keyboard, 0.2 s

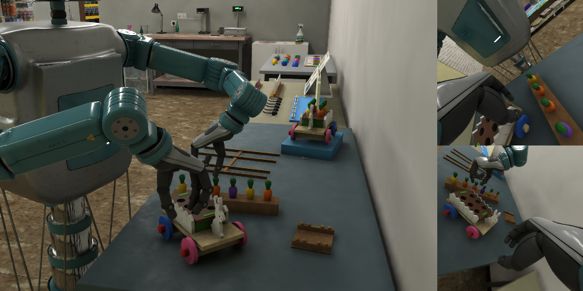R -64 360 709, 0 100 1, 81 -1 58, 30, tips 15 25 124, 24 69 125, 6 69 125. L -29 426 1043, 1 100 -1, 100 -1 1, 13, tips 15 -27 124, 16 -67 126, 7 -43 74. Base. Camera 1403, 0 32 95, 100 0 0

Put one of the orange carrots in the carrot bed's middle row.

L> d13 f3 w34 q4
